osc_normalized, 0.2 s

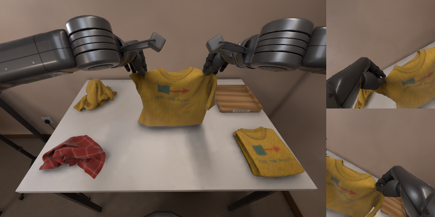R 512 -147 1107, 33 18 -93, 94 2 34, 0, tips 14 44 125, 22 54 127, 1 51 125, -13 47 121, -28 49 110. L 512 68 1109, 34 -17 -93, -94 -1 -34, 0, tips 16 -40 125, 22 -53 127, 4 -49 125, -12 -47 122, -28 -49 109. Base. Head 0 42. Camera 111 0 1347, 69 0 -72, 0 -100 0

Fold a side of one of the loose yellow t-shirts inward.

[0.161, -0.003, 0.189, -0.001, -0.079, 0.001, 1.00, 0.000, 0.000, 0.000, 0.000, 0.000, 0.000, 0.000, 0.000, 0.000, 0.000, 0.000, 0.000, 0.000, 0.000, 0.000, 0.157, 0.004, 0.188, -0.001, -0.068, -0.001, 1.00, 0.000, 0.000, 0.000, 0.000, 0.000, 0.000, 0.000, 0.000, 0.000, 0.000, 0.000, 0.000, 0.000, 0.000, 0.000, 0.000, 0.000, 0.000, 0.000, 0.000]
